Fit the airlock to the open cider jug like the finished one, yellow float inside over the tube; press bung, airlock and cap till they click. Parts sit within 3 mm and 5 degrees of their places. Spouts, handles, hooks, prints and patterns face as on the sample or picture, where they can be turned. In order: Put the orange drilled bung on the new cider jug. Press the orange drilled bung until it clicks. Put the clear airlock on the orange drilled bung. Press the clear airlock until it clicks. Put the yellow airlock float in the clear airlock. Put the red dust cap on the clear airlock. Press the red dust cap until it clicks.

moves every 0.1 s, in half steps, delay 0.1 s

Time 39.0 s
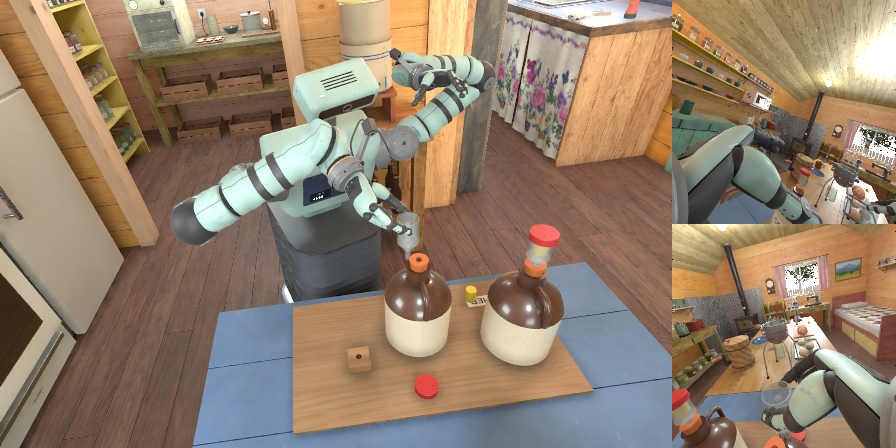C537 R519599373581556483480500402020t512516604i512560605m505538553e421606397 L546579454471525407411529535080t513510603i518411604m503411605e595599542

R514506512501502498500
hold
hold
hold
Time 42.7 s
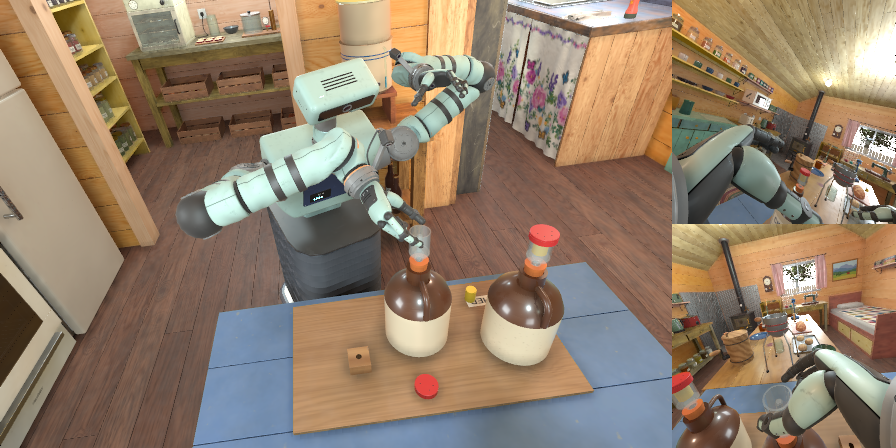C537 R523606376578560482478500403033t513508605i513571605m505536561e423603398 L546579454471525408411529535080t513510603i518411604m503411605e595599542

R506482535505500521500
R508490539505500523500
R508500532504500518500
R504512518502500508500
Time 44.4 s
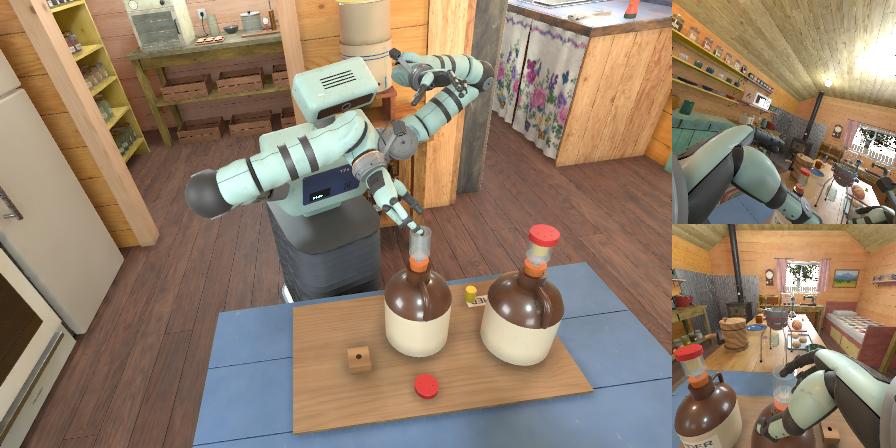C537 R524609385567572482478496403037t513506605i518575605m505536562e429596401 L546579455471525407411529535080t513510603i518411604m503411605e595599541

R502486496
R498474499i492495500
R488464505i494496500
R473454512i499501500
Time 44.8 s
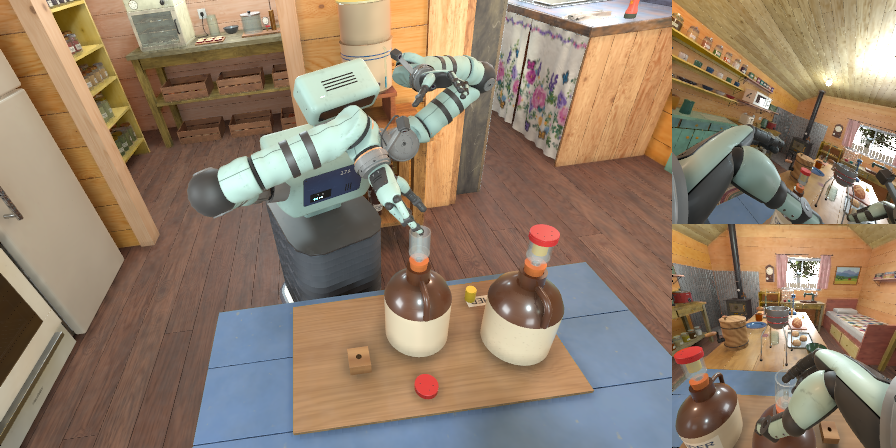C537 R525606384566573484478499403035t513506605i510570606m505536562e430594402 L546579454471525408411529535080t513510603i518411604m503411605e595599541

R491464520500506500500i501503500
R541492529501512503500i502503499
R579520535500516504500
R590540531499518502500e602482534
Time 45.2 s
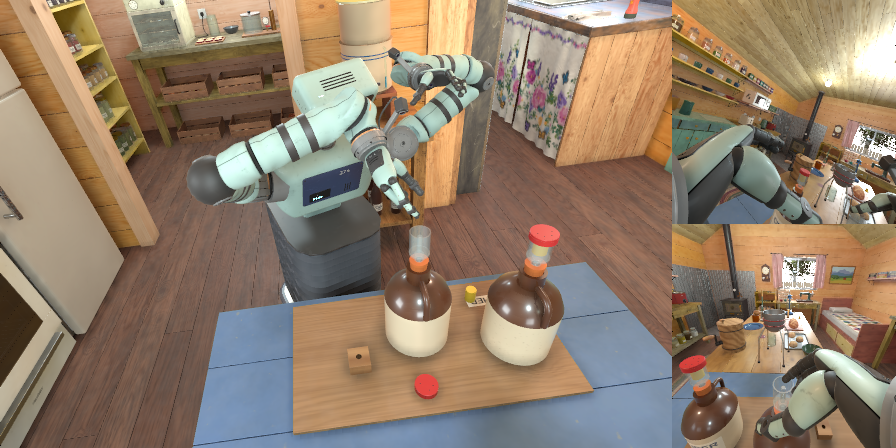C537 R526601388565574482473500404035t513506605i511572606m505536562e434589405 L545579454471525407411530535080t513510603i518411604m503411605e595599542

R580556528498520499500t500504500i501497500e592494532
R563572526496522495500i500494500e584504530
R545586522495522493500t500504500e570510527
R525596521494520490500t500504500i500495500e555510524
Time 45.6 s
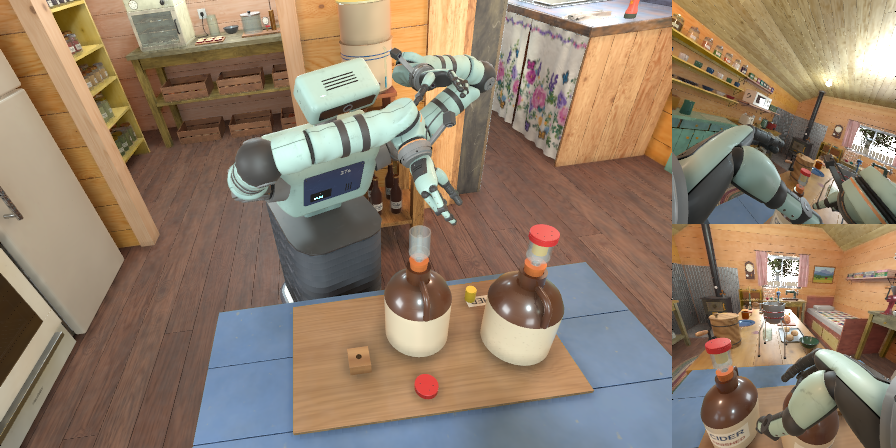C537 R544613394561574471459498409032t513508605i513570605m505536562e455586413 L546579454471525407411529535080t513510603i518411604m503411605e595598542

R510600519495520488500t500504500e546516516
R499602522493518487500t500499500i500499500e544520515
R493602526493516487500t500504500i501495500e546524516
R493598526493516487500t500502500i500499500e548526520
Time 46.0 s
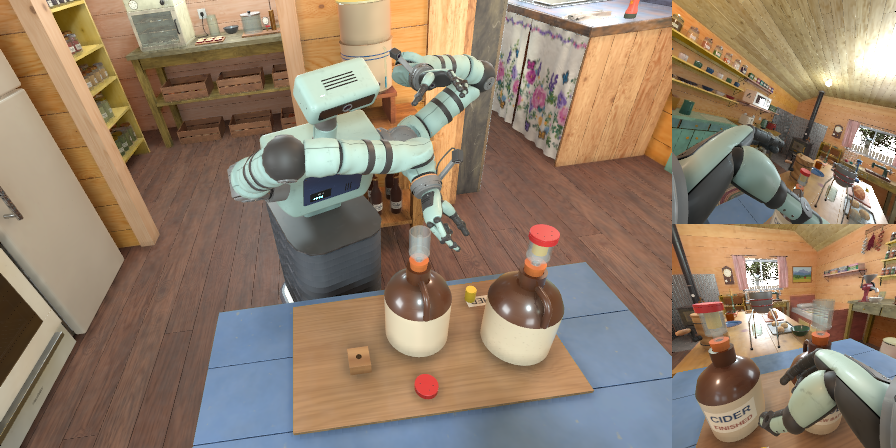C537 R548635398562567458446498416026t513512605i513565605m505536562e465589418 L546579454471525408411529535080t513510603i518411604m503411605e595598542

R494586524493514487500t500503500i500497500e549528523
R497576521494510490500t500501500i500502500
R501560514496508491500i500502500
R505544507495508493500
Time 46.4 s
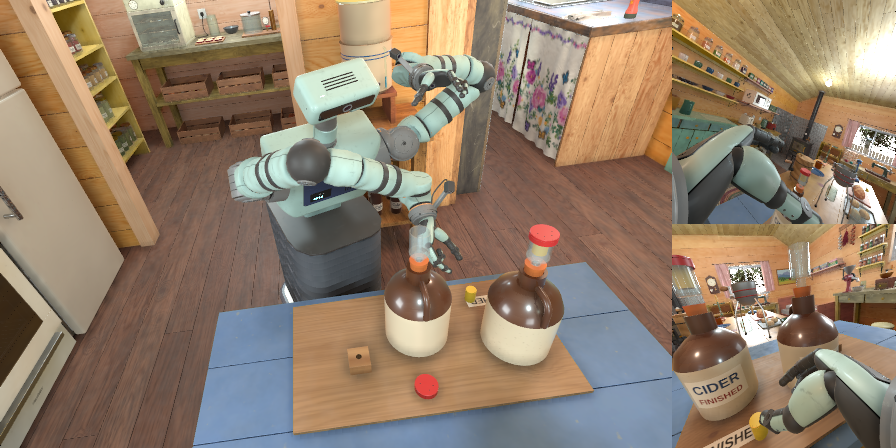C537 R547655403563558449437499422023t513514605i513563605m505536562e476595422 L546579454471525408411529535080t513510603i518411604m503411605e595599542

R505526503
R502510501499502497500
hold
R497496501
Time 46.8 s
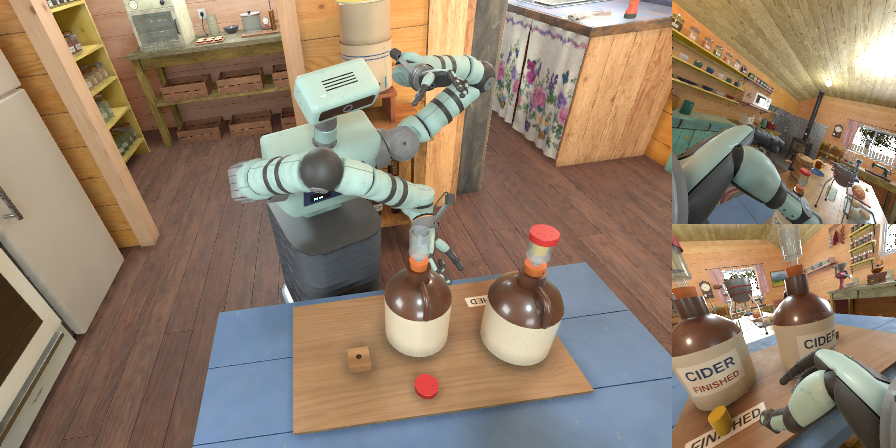C537 R549662403563555445434500425024t513514605i513565605m505536562e480600424 L546579454471525408411529535080t513510603i518411604m503411605e595598542

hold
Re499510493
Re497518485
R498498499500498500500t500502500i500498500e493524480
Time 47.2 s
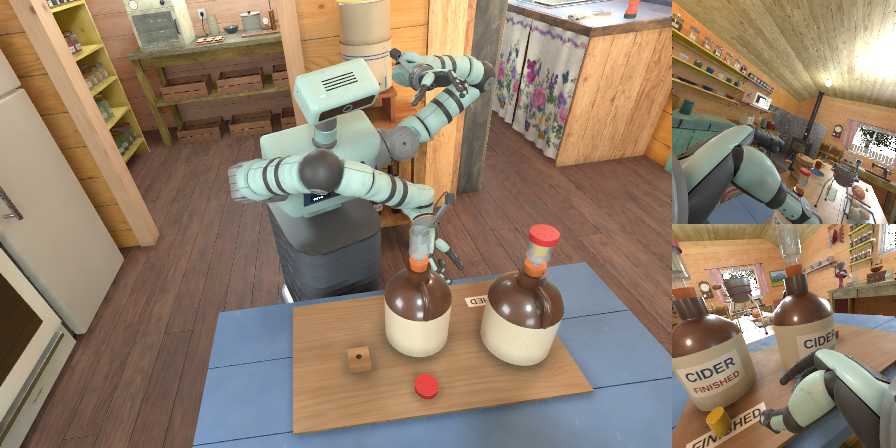C537 R549662403563555445434500425024t513514605i513565605m505536562e480600423 L546579454471525408411529535080t513510603i518411604m503411605e595599542

R509496496501494503500t500504500i500497500e498518487
R521496491501492503500t500502500i500499500e504508500
R529498489501486503500t500503500i500497500e504500505
R534496484503482504500t499500500i500499500e504498505
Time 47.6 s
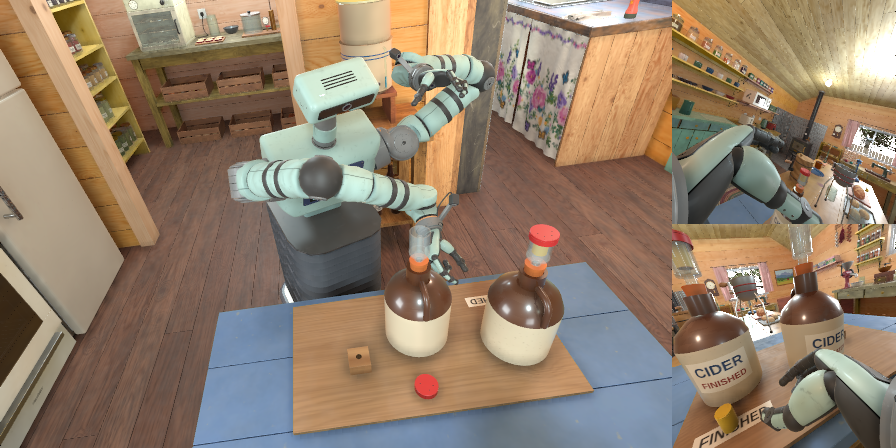C537 R552662402565556448438500422021t513516605i513563605m505536562e480603421 L546579454471525408411529535080t513510603i518411604m503411605e595598542

R536494484504482505500e502502501
R538498485504482505500i500501500
R536506484504486502500
R532512483502490501500e507548483
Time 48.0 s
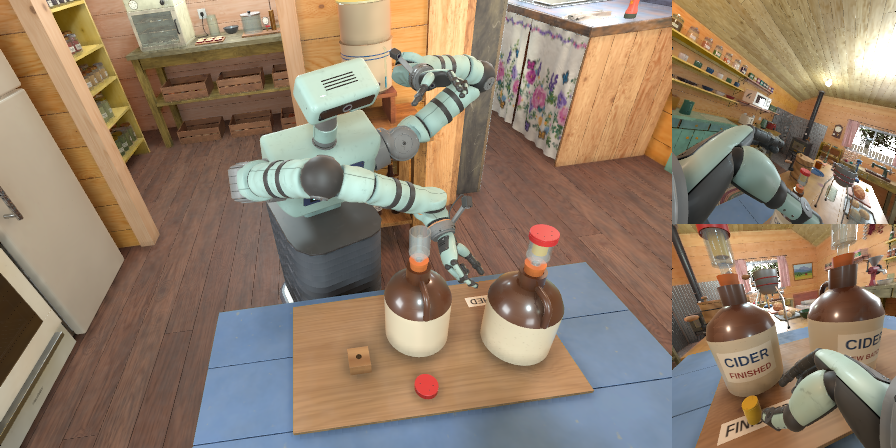C537 R561663398569560459449500414020t512517605i513562605m505536562e480603422 L546579454471525408411529535080t513510603i518411604m503411605e595598542

R528516486e507556483
R524518486e509552491
R517514489e509544496
R513510493t501502500i500498500e506538497
